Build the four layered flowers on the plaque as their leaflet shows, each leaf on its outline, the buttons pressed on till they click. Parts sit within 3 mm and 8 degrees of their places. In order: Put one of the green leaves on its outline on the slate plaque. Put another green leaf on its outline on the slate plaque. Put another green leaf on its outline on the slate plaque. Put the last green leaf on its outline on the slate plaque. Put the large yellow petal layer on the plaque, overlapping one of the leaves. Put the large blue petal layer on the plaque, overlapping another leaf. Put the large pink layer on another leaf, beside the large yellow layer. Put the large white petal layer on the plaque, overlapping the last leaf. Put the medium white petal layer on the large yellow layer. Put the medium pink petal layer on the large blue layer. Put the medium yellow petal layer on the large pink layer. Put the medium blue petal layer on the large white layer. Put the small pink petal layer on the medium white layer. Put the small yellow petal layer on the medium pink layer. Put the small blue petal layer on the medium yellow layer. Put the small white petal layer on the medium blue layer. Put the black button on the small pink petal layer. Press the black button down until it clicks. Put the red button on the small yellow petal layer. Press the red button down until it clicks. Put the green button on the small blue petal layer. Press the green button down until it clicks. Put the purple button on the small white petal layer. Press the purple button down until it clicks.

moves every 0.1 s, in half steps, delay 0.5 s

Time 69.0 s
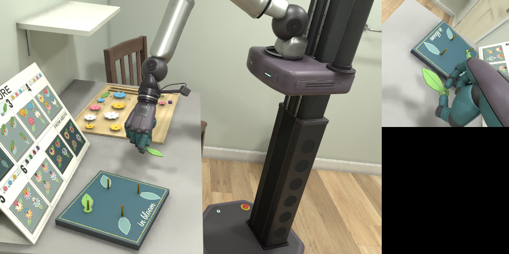C528 R481634447501600501487501401006t518532607i518560608m506545563r490543556l478542551e507513523

R499520453
R500514477498492501500
hold
hold
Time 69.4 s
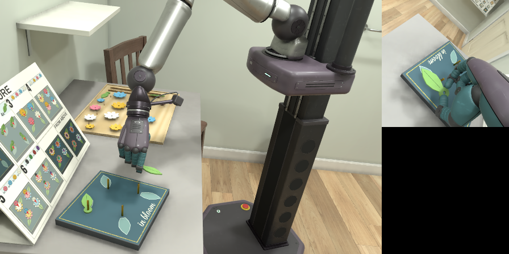C528 R480636424501600501508501400006t518532607i518560608m506545563r490543556l478542551e508519504

hold
R501500502
Rt499507496
hold
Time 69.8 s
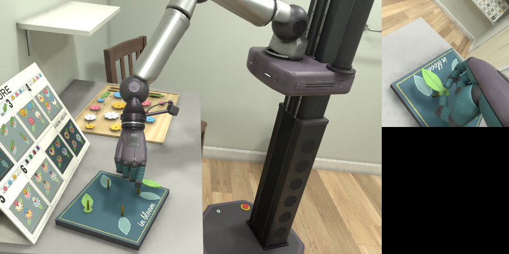C528 R480638420500600501513501401006t518532607i518560608m506545563r490543556l478542551e508524498

hold
hold
hold
R501498504
R502496506
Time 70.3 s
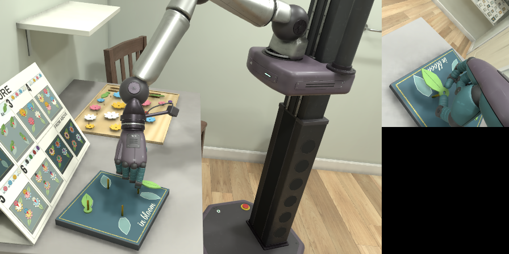C528 R480638419500600500513500401006t517532607i518560608m506545563r490543556l478542551e508524498

hold
hold
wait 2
R501500502502500496500
R501500502504498489500
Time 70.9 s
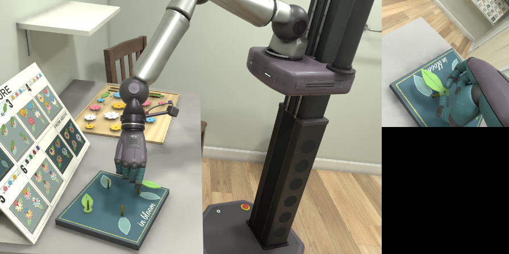C528 R480638420500600500513500401006t517532607i518560608m506545563r490543556l478542551e508524498

R501500502506498485500
R500500500507498482500
R500500500508498481500
R500500500508498481500
R500504503508498484500
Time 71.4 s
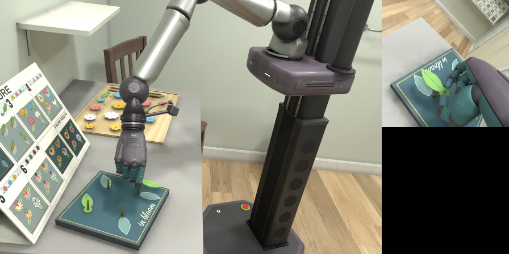C528 R481638420503600502514501401006t517532607i518560608m506545563r490543556l478542551e508524498

R501506502
R501510502504500495500
R502512503
R502512503
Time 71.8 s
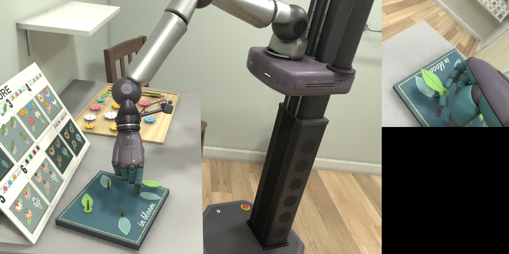C528 R481639420512599505515504401006t517532607i518560608m506545563r490543556l478542551e509527494

R500512503
R501512502
R501512502
R501512502
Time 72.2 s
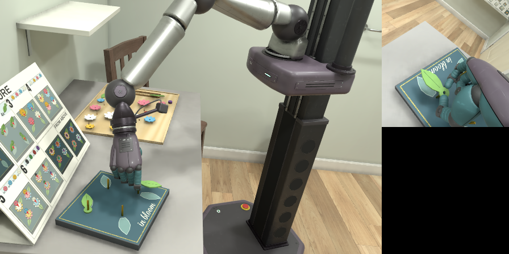C528 R481640420516598508515506401006t517532607i518560608m506545563r490543556l478542551e509530492

R501512502
R501512502
R501512502
R501512502
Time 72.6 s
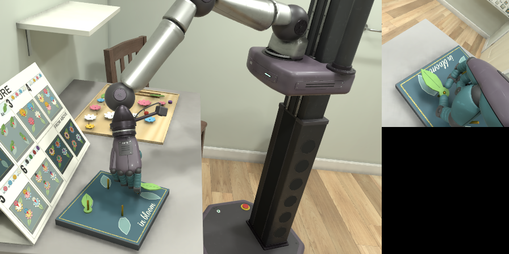C528 R481642420516598508515506401006t517532607i518560608m506545563r490543556l478542551e509532492

R501512502
R502514503
R502514503
R502514503
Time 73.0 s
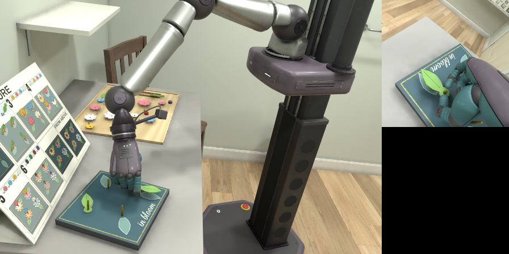C528 R481645420516598508515506401006t517532607i518560608m506545563r490543556l478542551e508534492

R501512502
R500508503t499504498i501495498
Rt500501500i500499500
R501500502t500497501i500502500
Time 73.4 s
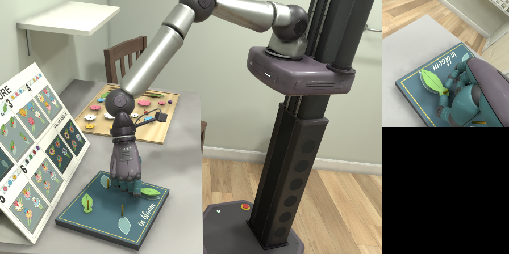C528 R481647420516598508515506401006t517532607i518560608m506545563r490543556l478542551e508536492

Rt500495500i499505500
Rt500494499i499508499m500499503r500499502l500499501
Rt500496500i499506500m500499507r500499504l501497503
Rt500499500m500498507l501498505
